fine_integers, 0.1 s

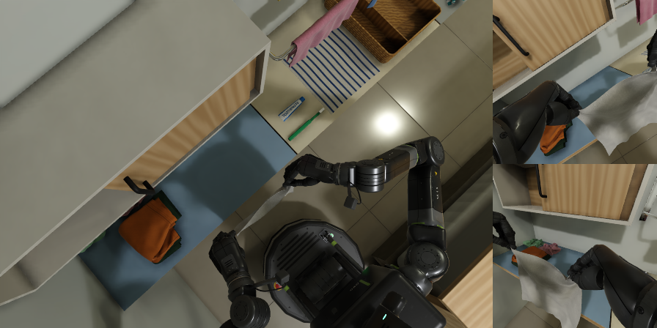R 461 -96 255, 12 64 -76, 95 15 27, 0, tips 13 48 123, 23 52 126, 1 50 127, -13 47 122, -28 49 109. L 458 121 269, 24 -20 -95, -96 12 -26, 0, tips 13 -49 123, 21 -52 126, 2 -47 125, -13 -47 121, -27 -49 109. Base. Camera 501 34 1179, 9 -8 -99, -67 -74 0
46090,-9625,25464,-16472,-21176,-8816,0,1284,4819,12274,2268,5220,12626,122,5041,12694,-1277,4729,12169,-2786,4893,10948,45767,12145,26857,-19976,23140,-4858,0,1281,-4863,12300,2119,-5248,12627,223,-4701,12522,-1292,-4667,12117,-2729,-4916,10942,0,0,0

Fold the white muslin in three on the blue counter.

46187,-9646,22671,-16527,-20970,-8410,0,1831,7476,10891,1894,3184,11683,449,3954,12098,-1278,4729,12171,-2779,4890,10948,45798,12105,24103,-20155,23317,-4524,53,1900,-7484,10909,1920,-3116,11652,487,-3866,12003,-1292,-4661,12118,-2728,-4958,10935,0,0,4
